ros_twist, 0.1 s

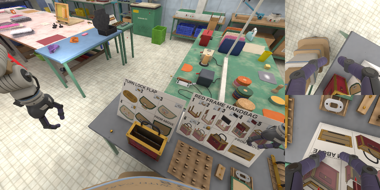R 269 -567 158, 0 1 -100, 30 96 1, 26, tips 0 -22 146, 0 21 147. L 328 363 300, -1 0 -100, 100 0 -1, 20, tips 0 18 146, 0 -18 147. Base. Head 0 48. Camera 93 -2 731, 67 0 -74, 0 -100 0

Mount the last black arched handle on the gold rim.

right_twist: {linear: {x: 0.001, y: -0.015, z: -0.001}, angular: {x: 0.00, y: 0.00, z: 0.00}}
right_gripper: {position: 0.026}
right_thumb: {thumb_x: 0.000, thumb_y: 0.000, thumb_z: 0.000}
right_index: {index_x: 0.000, index_y: 0.000, index_z: 0.000}
left_twist: {linear: {x: 0.000, y: 0.000, z: 0.000}, angular: {x: 0.00, y: 0.00, z: 0.00}}
left_gripper: {position: 0.020}
left_thumb: {thumb_x: 0.000, thumb_y: 0.000, thumb_z: 0.000}
left_index: {index_x: 0.000, index_y: 0.000, index_z: 0.000}
cmd_vel: {linear: {x: 0.000, y: 0.000}, angular: {z: 0.00}}
head: {pan: 0.00, tilt: 0.00}
